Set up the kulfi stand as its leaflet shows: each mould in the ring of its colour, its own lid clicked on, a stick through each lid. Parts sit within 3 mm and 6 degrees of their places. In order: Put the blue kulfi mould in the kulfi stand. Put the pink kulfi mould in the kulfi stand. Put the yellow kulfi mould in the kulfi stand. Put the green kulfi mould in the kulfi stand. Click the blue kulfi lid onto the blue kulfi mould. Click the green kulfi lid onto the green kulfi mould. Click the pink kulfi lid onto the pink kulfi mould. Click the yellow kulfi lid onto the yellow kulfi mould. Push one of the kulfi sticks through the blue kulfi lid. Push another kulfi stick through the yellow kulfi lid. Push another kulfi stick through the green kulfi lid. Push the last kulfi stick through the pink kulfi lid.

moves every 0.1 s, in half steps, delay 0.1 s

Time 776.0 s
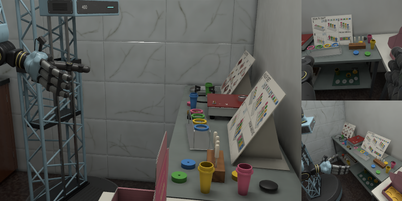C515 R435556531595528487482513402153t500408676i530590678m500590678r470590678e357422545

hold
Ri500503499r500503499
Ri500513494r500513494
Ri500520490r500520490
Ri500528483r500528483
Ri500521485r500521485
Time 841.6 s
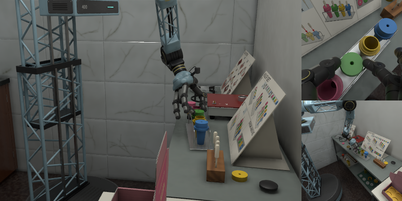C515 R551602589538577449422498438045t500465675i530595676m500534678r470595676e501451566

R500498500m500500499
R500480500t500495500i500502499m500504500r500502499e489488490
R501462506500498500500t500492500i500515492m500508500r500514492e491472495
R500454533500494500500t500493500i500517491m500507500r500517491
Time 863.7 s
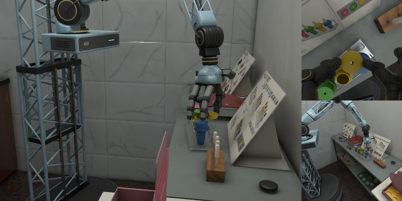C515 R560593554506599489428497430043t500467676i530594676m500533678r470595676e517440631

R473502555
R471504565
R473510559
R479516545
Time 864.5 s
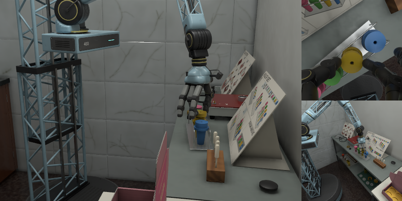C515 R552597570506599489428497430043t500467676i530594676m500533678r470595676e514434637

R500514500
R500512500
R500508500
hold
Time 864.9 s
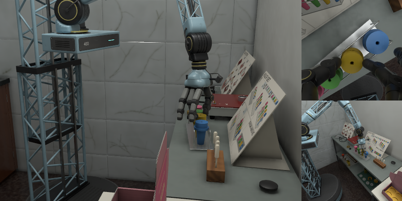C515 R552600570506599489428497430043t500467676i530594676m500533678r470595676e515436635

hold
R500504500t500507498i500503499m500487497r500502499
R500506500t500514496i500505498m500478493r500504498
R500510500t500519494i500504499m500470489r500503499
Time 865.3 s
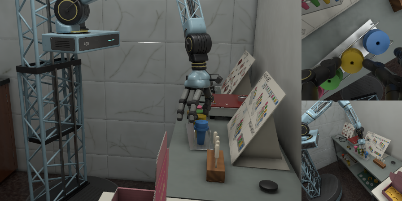C515 R552600570506599489428497430043t500467676i530594676m500533678r470595676e516437635

R500512500i500501500r500501500
R500516500t500519494i500498501m500470490r500498501
R500520500i500497501r500497501
Ri500497501
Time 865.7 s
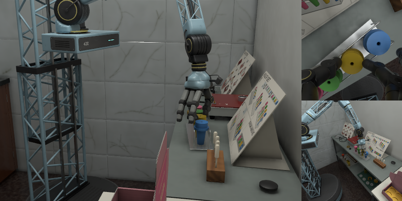C515 R552601570506599489428497430041t500468675i530598675m500532677r470597675e516437634

hold
R500506500
R500498500
R500498500
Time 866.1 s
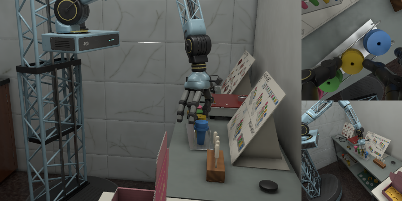C515 R552601570506599489428497430041t500468675i530595676m500533677r470595676e516437635

hold
hold
Rt500509498m500484496e503504505
Rt500499500m500499500
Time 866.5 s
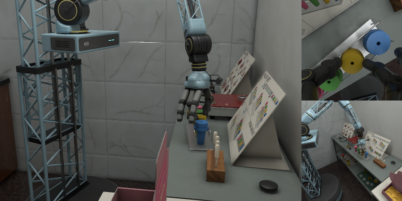C515 R552601570506599489428497430041t500468675i530595676m500532678r470595676e516437635

R500502500500502500500m500501500
hold
R500500500500502500500t500500499m500500499
R500496500t500499500
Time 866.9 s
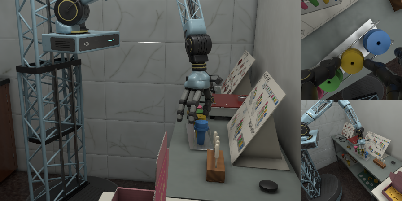C515 R552601570506599489428497431046t500466675i530595676m500535678r470595676e516438636

R500482500t500495500i500502499m500504500r500502499
R500464496497502499500t500490500i500514493m500507500r500514493
R502452471489502492500t500492501i500520489m500506501r500520489
R504456443482502486500m500503501r500519488
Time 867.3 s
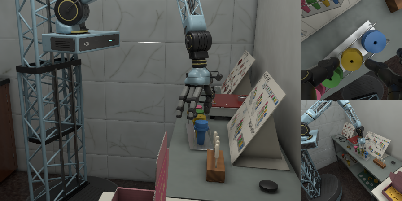C515 R552596570507599487427496432056t500460675i530603672m500539677r470603672e515436638

R504472425478504482500i500515489r500515489
R504486425477504480500i500511491r500511492
R502496439478504482500i500509493
R500498453482504486500r500504497
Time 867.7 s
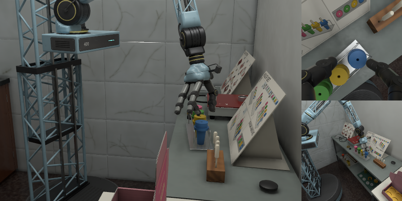C515 R553591555519594473425496434061t500457676i530621660m500541678r470622659e509429628

R501500464486504489500
R504498467486502489500
R504498461485502487500
R503498450482502484500e452508403
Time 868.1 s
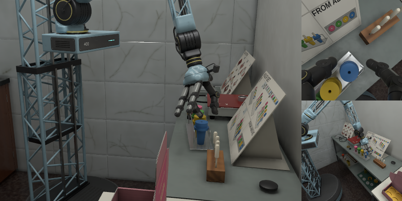C515 R554591547525589462423494436061t500457676i530625657m500541678r470625657e501426610

R503502441478504482500e462520410
R506502433476504478500e466530410
R505502422474504477500e469540411
R506504420474504477500e476546421
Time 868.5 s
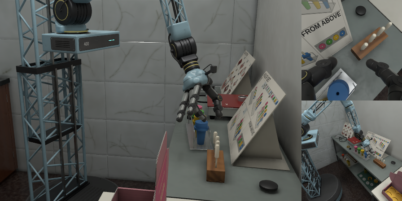C515 R555591534534578448421494439061t500457676i530624657m500541678r470625657e493429593

R507504426476504478500e483546435
R506502442483502484500
R501502460489502490500
R501502478
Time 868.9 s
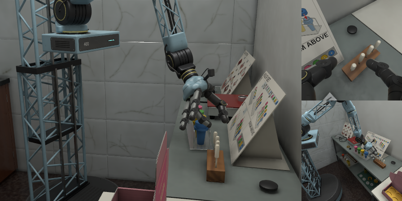C515 R557591520542566437419496441061t500457676i530624657m500541678r470625657e490437580

hold
hold
hold
R497506504t500502500m500498500
R495512504t500505500m500495500
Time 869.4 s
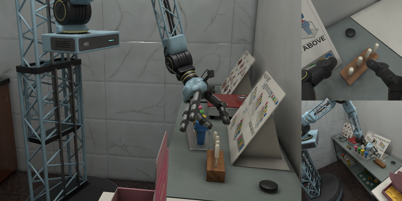C515 R557591518542564436419496442061t500457676i530624657m500541678r470625657e489439578

R495516503t500508500m500491500
R496514502t500511500m500489500
R496516502t500512500m500489500
R496516502t500512500m500489500
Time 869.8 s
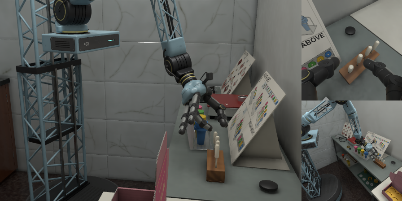C515 R556594518542564436419496442046t500464676i530624657m500533678r470625657e490441577

R498518501t500503499m500495499
R500516500t500509497i500497502m500486495r500497503
R500516500t500503500i500500499m500497500r500500499
R500516500t500502500i500501499m500497500r500500499
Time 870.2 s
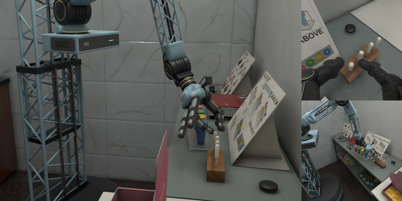C515 R555597519542564436419496442025t500473675i530623658m500522677r470624657e491444576

R498516501t500508498i500497503m500489497r500497502
R500514500t500501501i500501499m500502501r500502499
R500508500t500504499i500499501m500495499r500499501
Rt500497502i500503497m500508503r500502499
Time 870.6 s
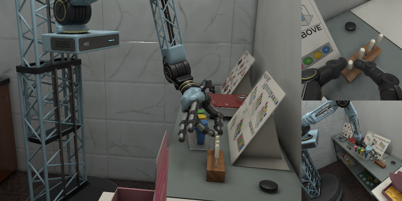C515 R555601519542564436419496442012t500479674i530622659m500514676r470623658e492447575

Rt500498501
Rm500505501r500505496
Rm500502500r500504496
Rr500502498
